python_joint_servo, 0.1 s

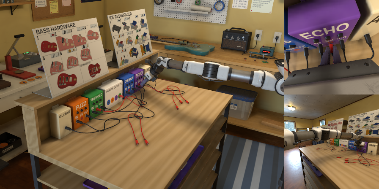R joints -18 95 106 45 94 48 -33, 1068 -44 906, 62 -2 -79, -1 -100 1, 10. Torso joints 621. Base. Camera 210 1549 1600, 44 -81 -39, -87 -49 3
arm.servo_j([-0.318, 1.656, 1.856, 0.788, 1.648, 0.838, -0.584])
arm.gripper.move(0.010)
torso.move(0.621)
base.move(0.000, 0.000, 0.000)

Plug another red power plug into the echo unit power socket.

arm.servo_j([-0.290, 1.644, 1.852, 0.731, 1.641, 0.837, -0.550])
arm.gripper.move(0.000)
